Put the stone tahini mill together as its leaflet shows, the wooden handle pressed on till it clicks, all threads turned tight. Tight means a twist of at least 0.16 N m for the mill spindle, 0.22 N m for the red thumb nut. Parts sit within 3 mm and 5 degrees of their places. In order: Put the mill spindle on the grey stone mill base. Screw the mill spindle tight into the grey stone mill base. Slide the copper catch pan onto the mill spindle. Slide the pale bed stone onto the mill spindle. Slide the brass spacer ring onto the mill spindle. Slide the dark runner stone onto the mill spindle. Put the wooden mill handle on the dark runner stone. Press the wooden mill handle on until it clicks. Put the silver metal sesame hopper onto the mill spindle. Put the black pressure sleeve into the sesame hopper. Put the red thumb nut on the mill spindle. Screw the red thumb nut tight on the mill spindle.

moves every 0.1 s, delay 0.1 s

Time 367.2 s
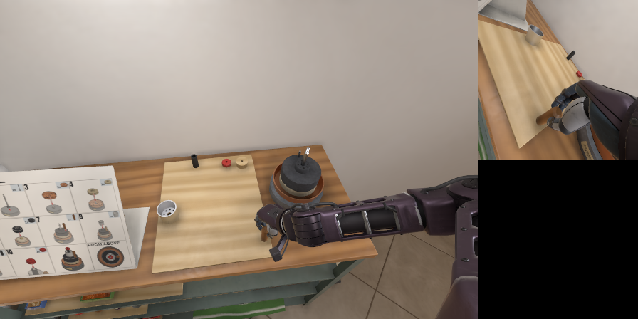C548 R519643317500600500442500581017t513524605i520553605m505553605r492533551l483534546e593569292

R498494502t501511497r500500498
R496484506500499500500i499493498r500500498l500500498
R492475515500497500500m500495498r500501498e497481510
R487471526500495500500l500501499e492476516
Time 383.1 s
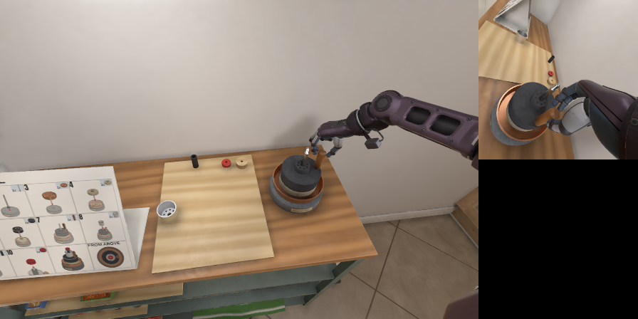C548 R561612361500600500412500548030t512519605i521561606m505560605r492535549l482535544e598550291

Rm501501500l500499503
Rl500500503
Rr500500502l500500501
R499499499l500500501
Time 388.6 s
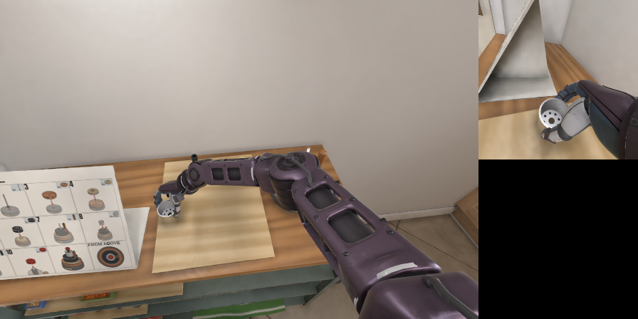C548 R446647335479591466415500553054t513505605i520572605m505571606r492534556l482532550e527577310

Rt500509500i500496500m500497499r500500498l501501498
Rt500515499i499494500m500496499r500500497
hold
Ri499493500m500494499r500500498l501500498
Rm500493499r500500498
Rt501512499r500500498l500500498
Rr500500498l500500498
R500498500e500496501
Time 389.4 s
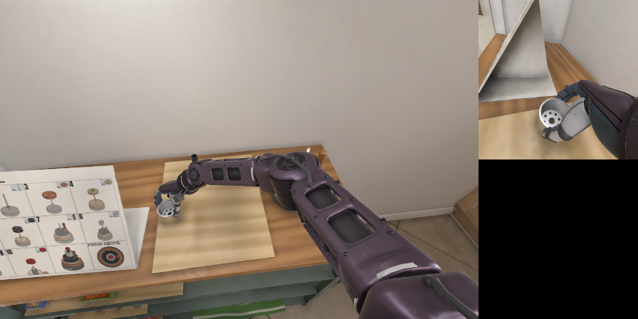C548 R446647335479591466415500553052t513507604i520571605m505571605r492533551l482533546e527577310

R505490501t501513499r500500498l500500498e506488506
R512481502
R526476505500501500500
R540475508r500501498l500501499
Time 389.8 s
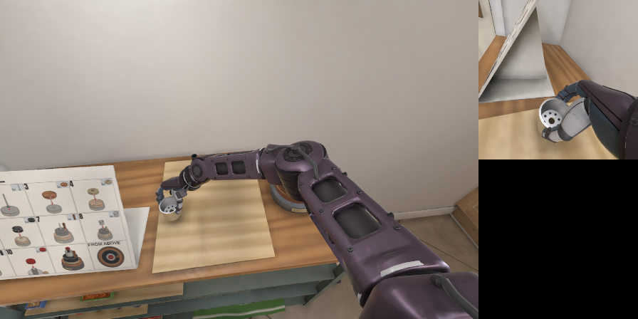C548 R452641337478592466416500554052t513507604i520571605m505571605r492533549l482533544e534570313

R547475510500502500500
R548475511e545479503
R548475510499501500500e545481499
R547474510499501500500
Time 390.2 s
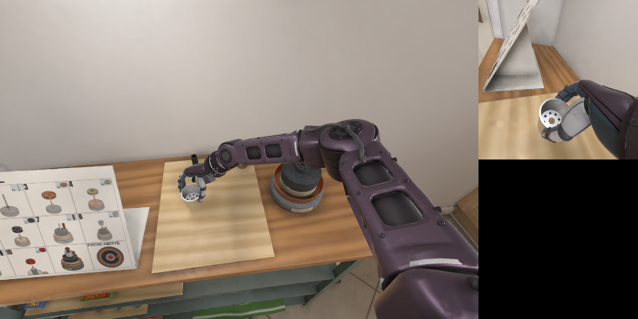C548 R471631341477591467417500556052t513507604i520571605m505571605r492534548l482534544e552561315

R546474510500501500500r500501499l500501499
R547472511500501500500
R546473510500501500500
R546472510e535487487
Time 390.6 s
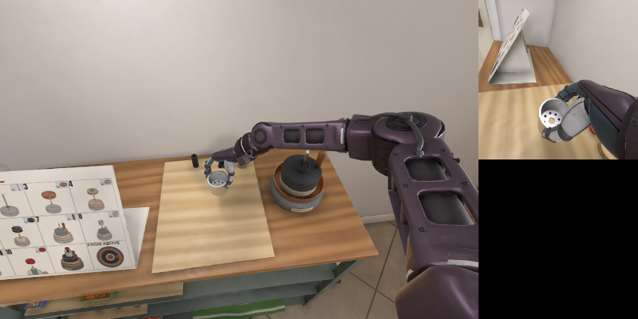C548 R490620346476591467418499558052t513507604i520571605m505571605r492535547l482535543e569556311

R546472510499501500500e533485485
R545471510499501500500
R544471510500501499500
R544471510500501499500
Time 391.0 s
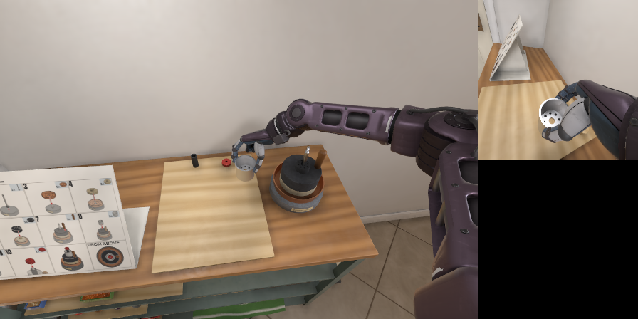C548 R510608351476591467419500559052t513507604i520571605m505571605r492535547l482535543e582550305

R545472509500502500500
R546471510e519490487
R545472510500501500500e514489489
R545472510500501499500e511489491
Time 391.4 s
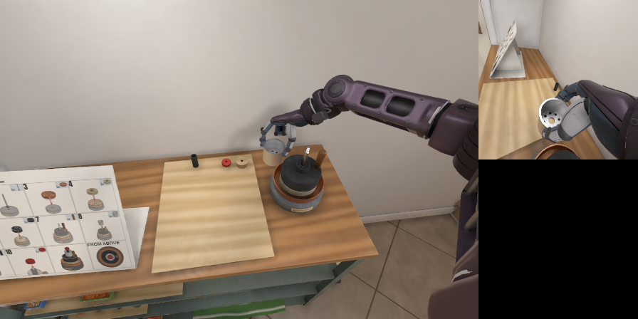C548 R529597356475591468421499561052t513507604i520571605m505571605r492535547l482535543e590547299

R544477509499501499500
R543482509500502500500
R532495507500501500500
R522505505
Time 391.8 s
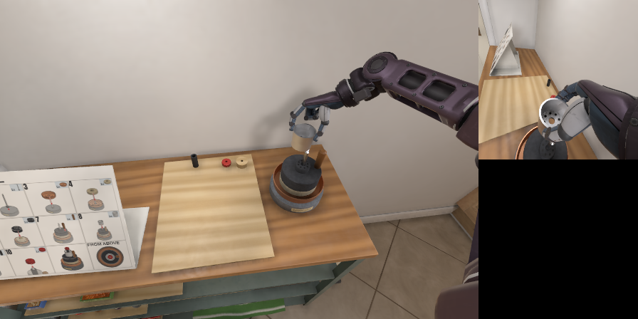C548 R546590360474591469422499562052t513507604i520571605m505571605r492535547l482535543e592545297

R510507502
R504504500
hold
hold
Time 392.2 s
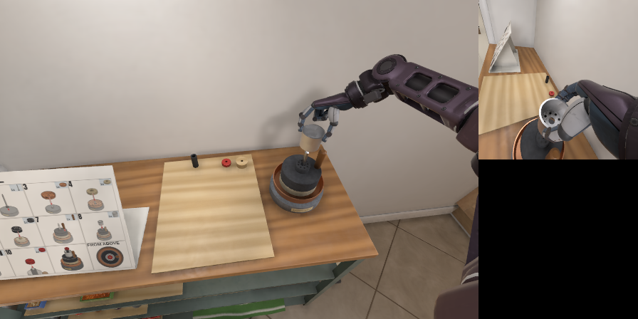C548 R549592360474591468422500562052t513507604i520571605m505571605r492535547l482535543e592546297

R499499499
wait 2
R498506498
R498512498
R499514498
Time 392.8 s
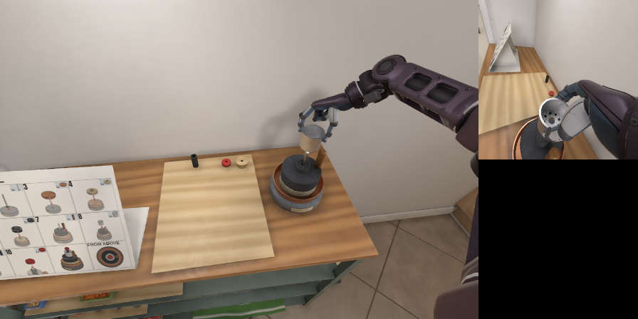C548 R549594360475591468422500562052t513507604i520571605m505571605r492535547l482535543e592548297

R499513499
R499512499
R498513499
R498513498
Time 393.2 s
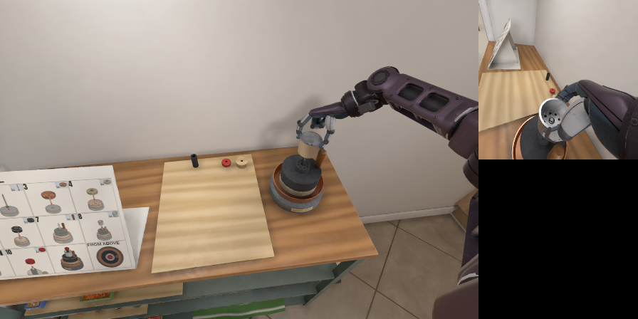C548 R549600360475591468422500562052t513507604i520571605m505571605r492535547l482535543e591551298

R499514498e498503502
R499519498
R499522499t502513499r499501500
R499521499500501500500
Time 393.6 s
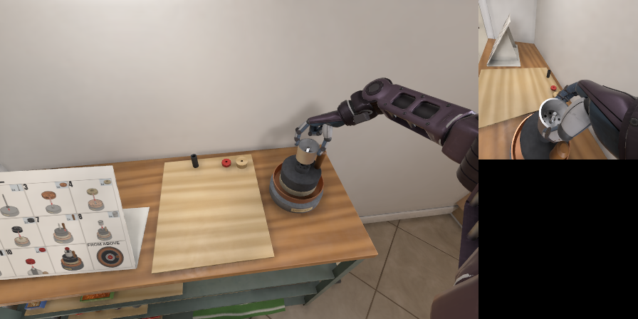C548 R549608360475591468422500562052t513507604i520571605m505571605r492535547l482535543e590554299

R499516499
R499512499
R499510498t500510500i500495500m500496500
R499506498t500503500i500498500m500499500
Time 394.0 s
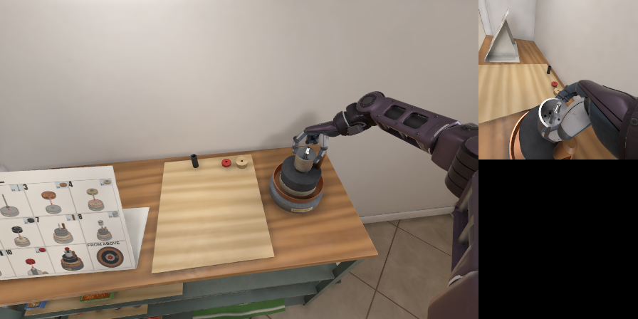C548 R549615360474591468422500563052t514507604i520571605m505571605r491536547l482535543e589557299

R499501499t500499500i500501500m500501500
Rt500497500i500503500m500503500
Rt500495500i500505500m500505500
Rt499492500i500509500m500508500r500498502l501498502
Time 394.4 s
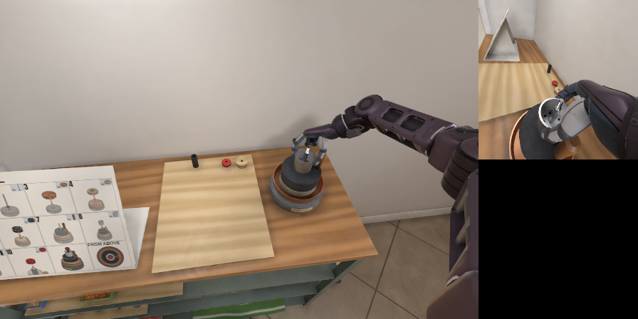C548 R549616360474591468422500563056t514504604i520573606m505573605r491536547l482535543e589557299

Rt499494500i500506500r500498506l501497503
Rt499497500r500500504l500499504
Rr500500503l500499503
Rr500500502
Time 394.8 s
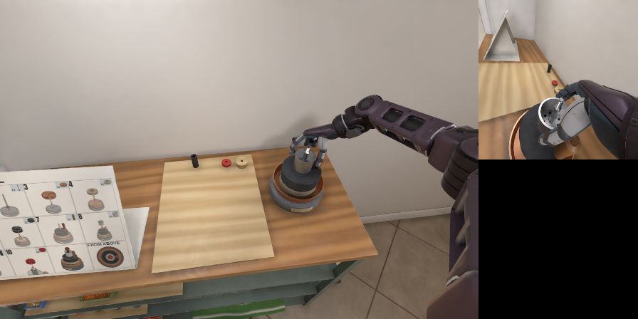C548 R549616360474591468422500563070t513498605i520580606m505580605r491534551l482533546e589557299

Rr500500502l500500501
Rr500500502l501500501
Rr500500502l501500501
Rl501500501
R500493501l500500502
R503483504r500500501
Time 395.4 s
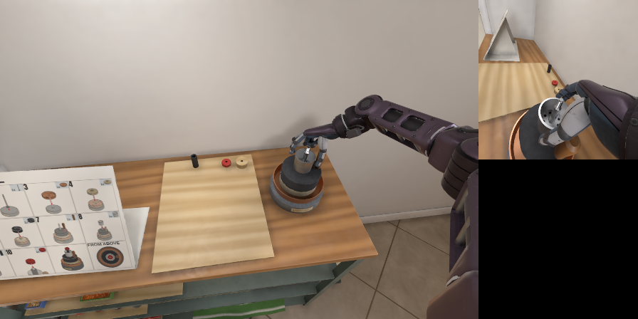C548 R549616360474591468422500563069t513498605i520580606m505580605r491534555l482533549e589557299

R506472508500502500500t500512500i500489500m500488500
R506466512500505499500
R499468513501510499500t500511500i500490500m500488500
R485477511501515499500t500510500i500490500m500489500e505484498
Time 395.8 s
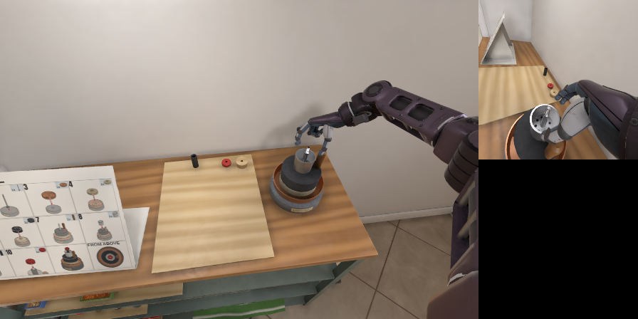C548 R551604365473591470425500567050t513508605i520570606m505570605r491534555l482533550e589552300

R475486512501519499500t500508500i500495500m500495500e504485497
R470494516501520499500t500503500i500494500m500495500e497489502
R469499519501520500500t500503500
R469501521501519500500t500502499i500496499m500497499
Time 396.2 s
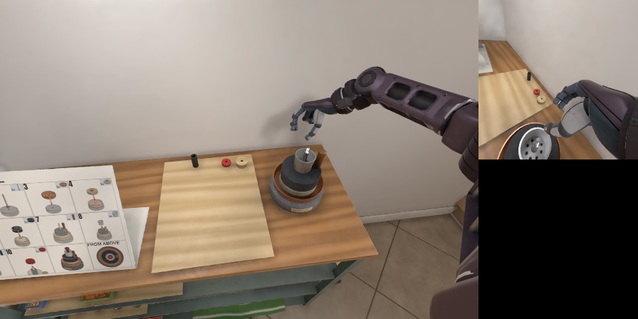C548 R541600372468592479445500584035t513515605i520563606m505562605r491534555l482533550e588547301

R471503521501520499500t500508499i499495499m500495499r500500498l500500498
R473505520501520499500t500501500i499500500m499500500r500499500l501500500e479486514
R476508517501520499500i500501500m500501500
R479511516500520498500r500500501l500500501
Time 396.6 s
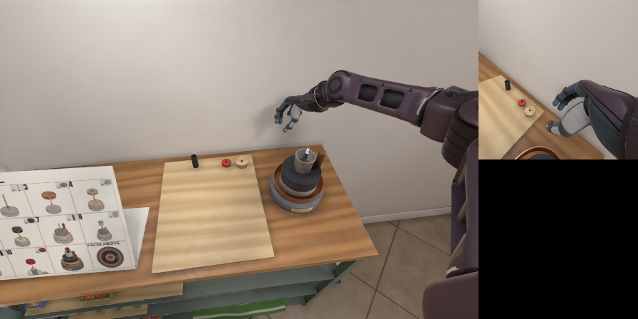C548 R530601381464592489471500596028t513520604i519559605m505559605r491534555l482533549e579542306

R482516514500520498500e474491512
R486520513501520498500e474499513
R489524511501520499500e475503511
R491526509501520499500e479511509
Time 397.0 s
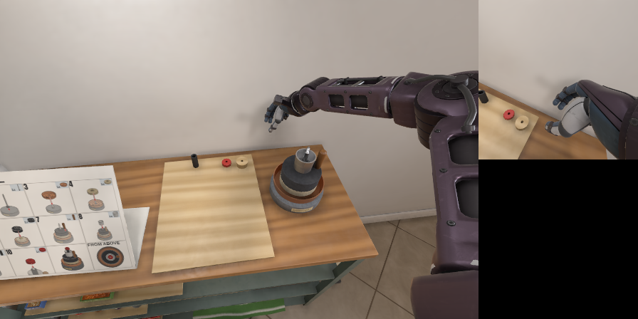C548 R523609387464593499498500600031t513517605i520561605m505561605r491534555l482533550e569540311

R494530507500520499500e484523507
R498533506500520499500
R500535505500519499500e488536503
R500530504501517499500e490535501
